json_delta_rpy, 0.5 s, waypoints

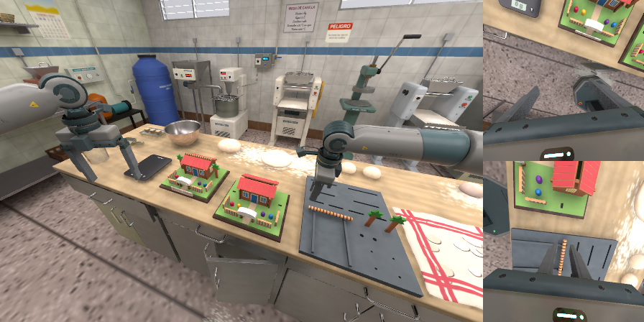R 548 -319 139, 13 -6 -99, 88 -45 15, 31. L 575 365 252, 0 0 -100, 0 -100 0, 128. Base. Camera 143 -8 593, 81 -7 -58, -9 -100 0

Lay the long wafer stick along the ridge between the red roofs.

{"right": {"position": {"x": -20.4, "y": -85.7, "z": -62.6}, "rotation": {"roll": 3.7, "pitch": 7.5, "yaw": 0.3}}, "left": {"position": {"x": 0.2, "y": -0.8, "z": 0.2}, "rotation": {"roll": 0.1, "pitch": 0.0, "yaw": 0.0}}, "base": {"forward": -0.2, "left": 0.0, "turn_left": 0.0}}
